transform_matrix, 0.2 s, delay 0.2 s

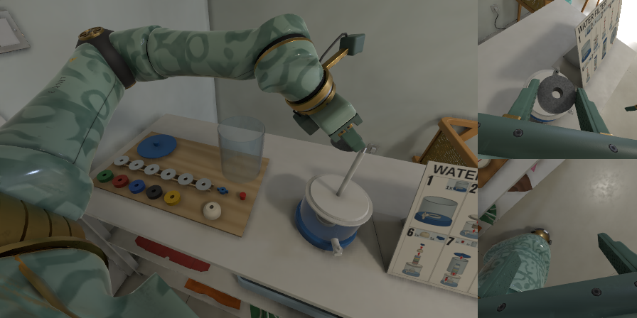R 296 -386 737, 0 0 -100, -13 -99 0, 110. L 515 64 1123, 54 -50 -68, -68 -74 0, 51. Base. Head 36 42. Camera 149 50 1338, 60 44 -67, 59 -81 0
right matrix: 0.991 -0.135 -0.003 0.296 -0.135 -0.991 -0.004 -0.386 -0.003 0.004 -1.000 0.737; gripper: 0.110
left matrix: 0.504 -0.676 0.537 0.515 -0.460 -0.736 -0.496 0.064 0.731 0.003 -0.683 1.123; gripper: 0.051
base: 0.000 0.000 0.000
head: 0.632 0.738

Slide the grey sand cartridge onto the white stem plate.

right matrix: 0.991 -0.135 -0.003 0.296 -0.135 -0.991 -0.003 -0.386 -0.003 0.003 -1.000 0.736
left matrix: 0.500 -0.676 0.541 0.549 -0.464 -0.736 -0.492 0.035 0.731 -0.005 -0.682 1.123; gripper: 0.041
head: 0.630 0.739
